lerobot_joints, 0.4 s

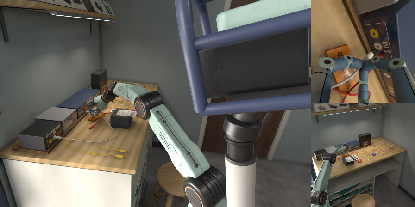R joints 50 42 52 49 47 -16, 616 -514 43, 69 -14 -71, 37 -77 51, 1, tips 0 -9 133, 4 3 131, -8 6 134. Torso joints 18. Base. Camera 157 496 569, 5 -92 -39, -99 -9 7
{"j1.pos": 49.8, "j2.pos": 41.9, "j3.pos": 51.8, "j4.pos": 48.8, "j5.pos": 46.8, "j6.pos": -15.5, "grip.pos": 0, "thumb_x.pos": 0.0, "thumb_y.pos": -9.4, "thumb_z.pos": 133.3, "index_x.pos": 4.2, "index_y.pos": 2.8, "index_z.pos": 130.8, "middle_x.pos": -8.4, "middle_y.pos": 6.0, "middle_z.pos": 133.7, "t1.pos": 17.9, "forward.pos": 0.0, "left.pos": 0.0, "turn_left.pos": 0.0}

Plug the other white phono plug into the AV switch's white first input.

{"j1.pos": 49.6, "j2.pos": 42.5, "j3.pos": 51.0, "j4.pos": 49.2, "j5.pos": 46.7, "j6.pos": -15.4, "grip.pos": 0, "thumb_x.pos": 0.0, "thumb_y.pos": 0.7, "thumb_z.pos": 125.2, "index_x.pos": -6.8, "index_y.pos": -4.1, "index_z.pos": 122.6, "middle_x.pos": 5.6, "middle_y.pos": -2.9, "middle_z.pos": 121.6, "t1.pos": 17.9, "forward.pos": 0.0, "left.pos": 0.0, "turn_left.pos": 0.0}
